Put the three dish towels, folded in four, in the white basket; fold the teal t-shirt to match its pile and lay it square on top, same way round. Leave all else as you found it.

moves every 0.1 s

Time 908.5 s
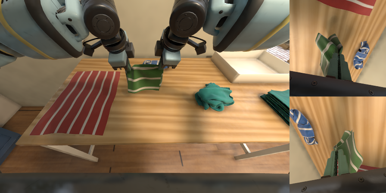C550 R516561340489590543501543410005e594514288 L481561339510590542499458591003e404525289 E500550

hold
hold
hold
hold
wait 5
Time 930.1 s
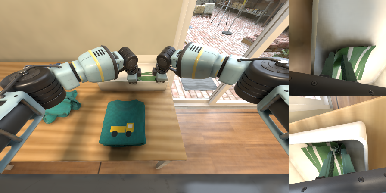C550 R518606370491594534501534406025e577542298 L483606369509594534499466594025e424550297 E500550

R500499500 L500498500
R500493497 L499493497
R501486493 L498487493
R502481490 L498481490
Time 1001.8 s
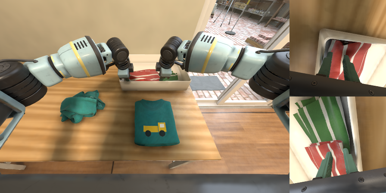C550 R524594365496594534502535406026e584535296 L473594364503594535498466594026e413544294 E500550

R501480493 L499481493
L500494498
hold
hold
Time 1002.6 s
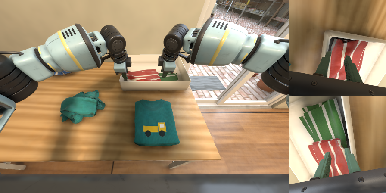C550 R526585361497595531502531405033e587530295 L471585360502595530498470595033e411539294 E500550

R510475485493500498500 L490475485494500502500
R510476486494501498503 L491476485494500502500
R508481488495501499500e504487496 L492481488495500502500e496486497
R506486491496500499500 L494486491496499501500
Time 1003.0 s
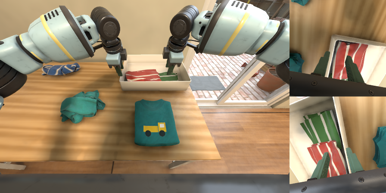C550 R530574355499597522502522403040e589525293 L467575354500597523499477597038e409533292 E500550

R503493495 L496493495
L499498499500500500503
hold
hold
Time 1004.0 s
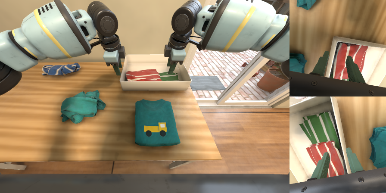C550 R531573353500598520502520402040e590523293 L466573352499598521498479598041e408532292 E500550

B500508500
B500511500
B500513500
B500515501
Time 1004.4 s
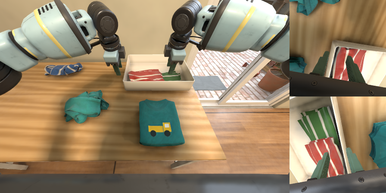C550 R531573353500598520502520402040e590523293 L466573352499598521498479598041e409532292 E500550

B500516501
B500518500
B500520500
B500522500
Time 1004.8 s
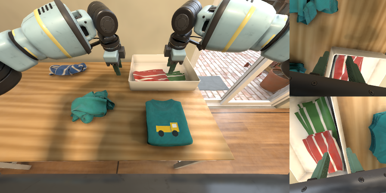C550 R531573353500598520502520402040e590523293 L466573352499598521498479598041e409532292 E500550

B499524501
B499526501
B500527500
B500529500
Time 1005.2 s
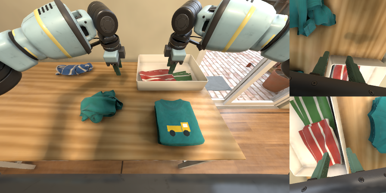C550 R531573353500598520502520402040e589523293 L466573352499598521498479598041e408532292 E500550

B500530501
B500531501
B500533500
B500534500
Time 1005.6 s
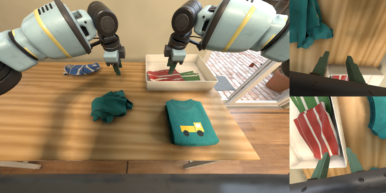C550 R531573353500598520502520402040e591523293 L466573352499598521498479598041e410532292 E500550

B500535501
B499536501
B499537501
B500538500
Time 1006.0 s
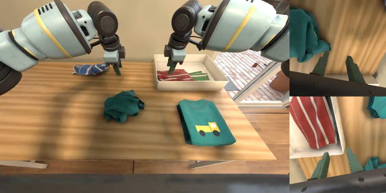C550 R531573353500598520502520402040e591523293 L466573352499598521498479598041e410532292 E500550

B500539500
B500539501
B500539501
B499540501
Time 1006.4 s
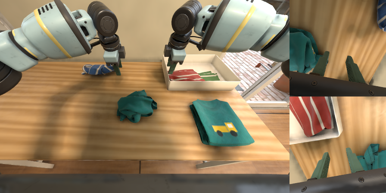C550 R531573353500598520502520402040e591523293 L466573352499598521498479598041e410532292 E500550

B499540501
B500540501
B500540500
B500540500
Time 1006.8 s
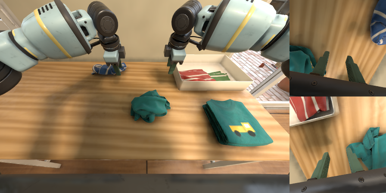C550 R531573353500598520502520402040e591523293 L466573352499598521498479598041e410532292 E500550

B500540501
B499540501
B499539501
B500539501
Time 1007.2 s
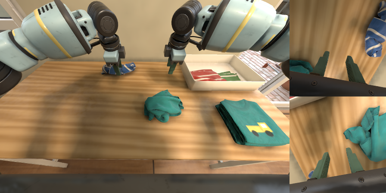C550 R531573353500598520502520402040e592523293 L466573352499598521498479598041e410532292 E500550

B500538501
B500537500
B500536500
B500535500
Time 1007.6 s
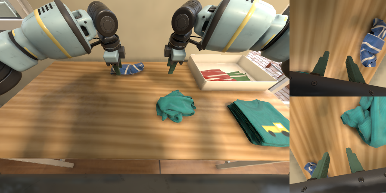C550 R531573353500598520502520402040e591523293 L466573352499598521498479598041e410532292 E500550

B499534501
B499533501
B500532501
B500531500
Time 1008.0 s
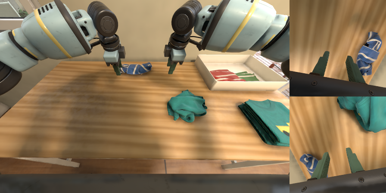C550 R531573353500598520502520402040e591523293 L466573352499598521498479598041e410532292 E500550

B500529500
B500527501
B500526501
B500524500
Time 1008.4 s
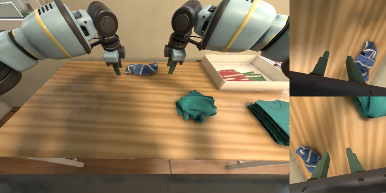C550 R531573353500598520502520402040e591523293 L466573352499598521498479598041e409532292 E500550

B500522500
B499521500
B499519500
B500517501
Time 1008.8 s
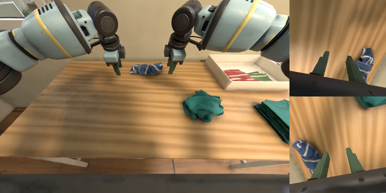C550 R531573353500598520502520402040e589523293 L466573352499598521498479598041e408532292 E500550

B500515501
B500513500
B500510500
B500508500
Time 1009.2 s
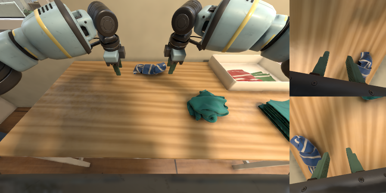C550 R531573353500598520502520402040e590523293 L466573352499598521498479598041e408532292 E500550

B500507500
B500505500
hold
hold
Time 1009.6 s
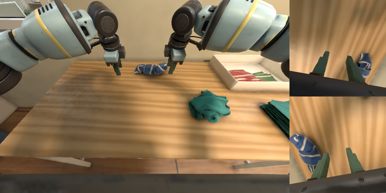C550 R531573353500598520502520402040e590523293 L466573352499598521498479598041e408532292 E500550

hold
hold
hold
R504499497501500501500 L504503503502500500500
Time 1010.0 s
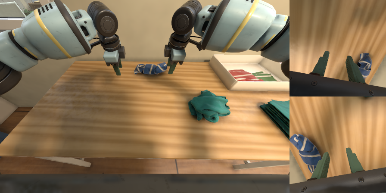C550 R531573353500598521502521402040e589523293 L466573352499598521498479598041e408532292 E500550

R509498494501500501503 L509507507505500500500
R515497490502500502500 L514510512508501500500
R517497487502500503500 L517512515510501499500
R519497486502500504500 L519514516511500499500
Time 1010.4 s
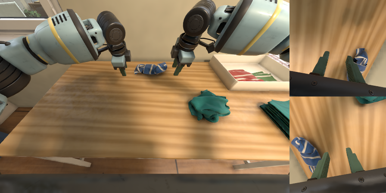C550 R537571349496597523501524403042e598524289 L472578358500594533499467594041e411534293 E500550

R519496487503500503505 L519515516511500500500
R519496487503500503500 L519514516511500500500
R519496486502500503500 L519513516511500499500
R520497486502500503500e526500481 L519514516510501499500
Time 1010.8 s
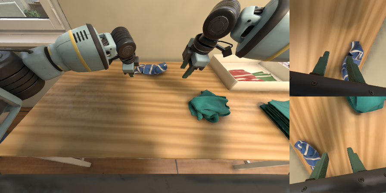C550 R546570343491596528500528404045e610525283 L480584365500588548499452588041e416538295 E500550

R519497487503500503503 L519514516511501500500
R519496487502500503500 L519513515511500500500
R519497486502500503500 L518513516511500500500e516507503
R519497486503500504500 L519513516511501499500
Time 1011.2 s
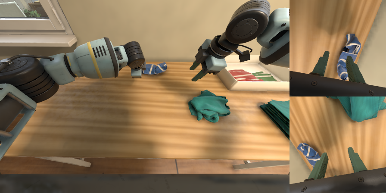C550 R554569337487594532499532405048e621526274 L488590373500578562500438578041e423542297 E500550

R519496487503500504500 L518513515510501499500
R516497490 L515511512508500500500
R511498493501500501503 L511507508507500500500
R505499496 L505504504
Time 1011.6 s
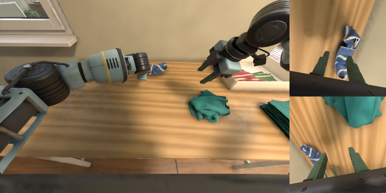C550 R560567333483592534497534406051e628528266 L494594377500571570500430571041e429546297 E500550

hold
hold
hold
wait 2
L500500501
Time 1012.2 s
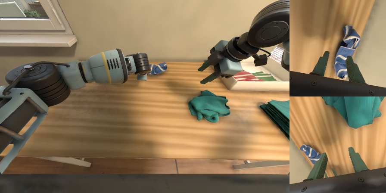C550 R560567333483593534498534406051e628528266 L494594377500571571500429571041e430546297 E500550

L501502503501500500500
L502503505502500500500
L502503505502500500500
L502503505502500500500
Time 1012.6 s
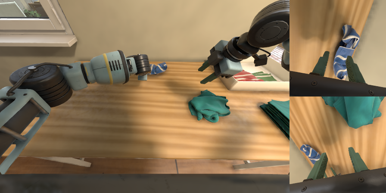C550 R560567333483593534498534406051e628528266 L495595379500569572500428569041e431547297 E500550

L503503504503500500500
L503503504503500500500
L502503505503500500500
L501503505503500500500
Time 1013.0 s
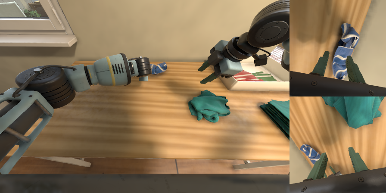C550 R560567333483593534498534406051e628528266 L496597381500566575500425566041e432549297 E500550

L502502505503500500500
L502502505
L502502505502500500500
L502503505503500500500
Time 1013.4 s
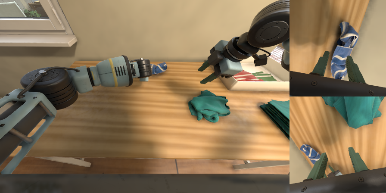C550 R560567333483593534498534406051e628528266 L497597384500563578500422563041e434550297 E500550

L502503504503500500500
L501503504503500499500
L501503505
L501503505501500500500
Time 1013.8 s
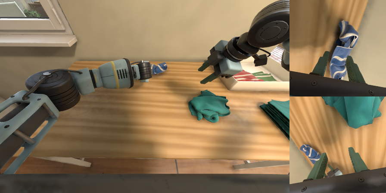C550 R560567333483593534498534406051e628528266 L497599386500560580500420560041e435552297 E500550

L502502504501500500500
L502503504501500500500
L501503505501500500500
L500503505
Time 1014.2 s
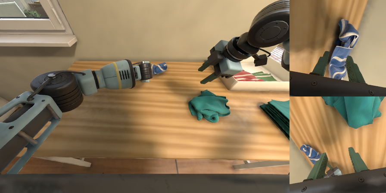C550 R560567333483593534498534406051e628528266 L497600388500559581500419559041e437553297 E500550

L500504505
L501504504
L501503504
L500503505
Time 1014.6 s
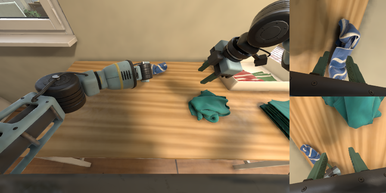C550 R560567333483593534498534406051e628528266 L498602390500559581500419559041e439554297 E500550

L500503505
L500503505
L500503504
L500504504
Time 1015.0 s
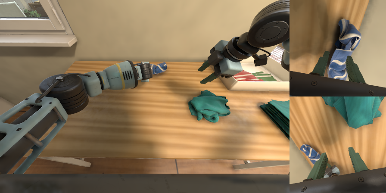C550 R560567333483593534498534406051e628528266 L498603392500559581500419559041e441555297 E500550

L501503504
L500503505
L500504505
L500504505
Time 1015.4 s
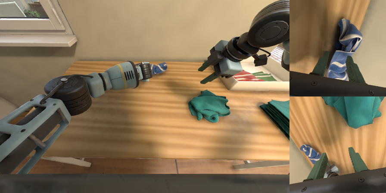C550 R560567333483593534498534406051e628528266 L498604394500559581500419559041e444556296 E500550

L501503504
hold
hold
hold
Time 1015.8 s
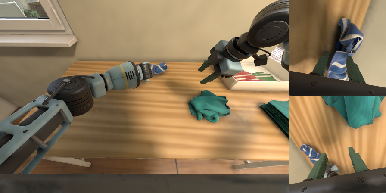C550 R560567333483593534498534406051e628528266 L498605395500559581500419559041e445557296 E500550

L499500505
L499501510500500500495
L500502512
L500502511
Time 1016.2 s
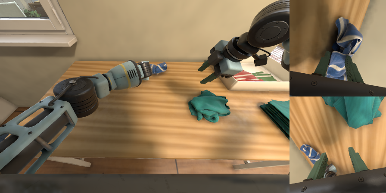C550 R560567333483593534498534406051e628528266 L497606398500559581500419559036e449557296 E500550

L499501506
hold
L500500500
L501500500501500500490
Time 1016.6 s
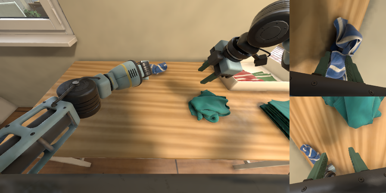C550 R560567333483593534498534406051e628528266 L497606400500559581500419559036e451558295 E500550

L501500500500500500490
L500500500500500500490
L500500500500500500490
hold
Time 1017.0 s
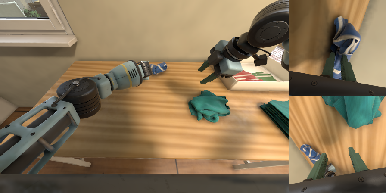C550 R560567333483593534498534406051e628528266 L497606400500559581500419559016e451558295 E500550

hold
L500500500500500500492
L500500500500500500492
L500500500500500500495
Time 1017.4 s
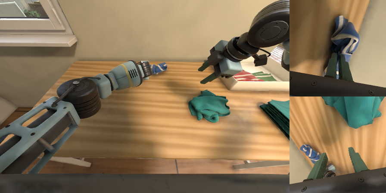C550 R560567333483593534498534406051e628528266 L497606400500559581500419559006e452558295 E500550

hold
hold
hold
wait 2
L500493498
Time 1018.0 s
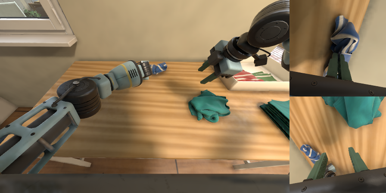C550 R560567333483593534498534406051e628528266 L497606400500559581500419559004e452558295 E500550

L499485497e490488504
L498479496
L498477495
L499475495
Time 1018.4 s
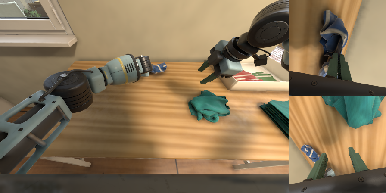C550 R560567333483593534498534406051e628528266 L497598398500559581500419559004e446553297 E500550

L498474495500500501500
L498474493501500501500
L498474491
L497474490501500500500
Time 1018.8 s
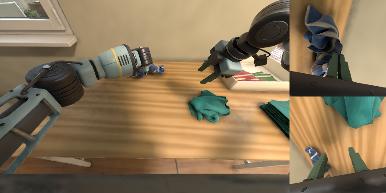C550 R560567333483593534498534406051e628528266 L496585394500558581500419558004e440547298 E500550

L495476489501500500500e485484502
L494477488501500500500e484484501
L495476487502500500500e484486500
L495476487e485486499
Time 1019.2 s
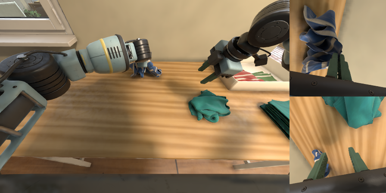C550 R560567333483593534498534406051e628528266 L494574389500556583500417556004e433540298 E500550

L495477487501500500500
L495476487502500500500
L495477487
L494476488501500500500
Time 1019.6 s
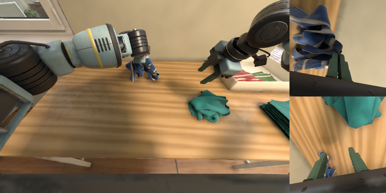C550 R560567333483593534498534406051e628528266 L492564383500555584500416555004e427535297 E500550

L495476487501500500500
L495476487502500500500
L495477486
L494478485501501498500e486486495
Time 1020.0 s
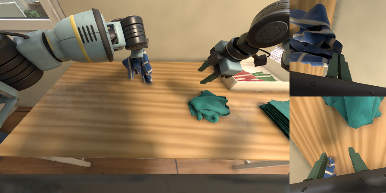C550 R560567333483593534498534406051e628528266 L490554377501553585500415553004e422529295 E500550

L494478484501502496500
L494479483501503494500
L494480483501504493500
L494481482501504492500
